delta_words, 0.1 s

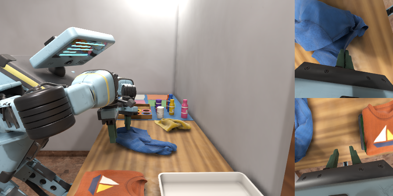R -123 313 700, 10 100 0, 3 -1 -100, 34. L -105 410 1057, -1 98 -21, -78 13 61, 2. Base. Camera 455, 0 22 98, 100 -2 0

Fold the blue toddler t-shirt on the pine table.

R down 1 tipaway 0 L left 5 away 9 tipnear 2 ccw 7 tipleft 1 close 2 B500500500
